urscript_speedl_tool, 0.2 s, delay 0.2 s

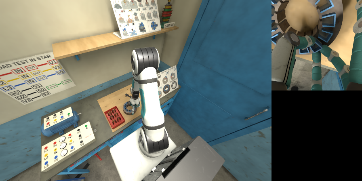R -8 815 511, -2 100 2, 100 2 9, 15, tips 0 -18 146, 94 -31 143, 9 12 146, -8 12 146, -89 -29 145. Base. Camera 886, 0 75 66, 100 0 0

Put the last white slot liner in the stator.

speedl(in_tool([0.001, 0.000, 0.002, 0.00, 0.00, 0.00]), a=5)
rq_move(255)
set_thumb([0.000, -0.010, 0.006])
set_index([0.000, 0.000, 0.000])
set_middle([0.003, 0.011, 0.006])
set_ring([-0.003, 0.008, 0.006])
set_little([0.000, 0.000, 0.000])
set_base([0.000, 0.000, 0.00])
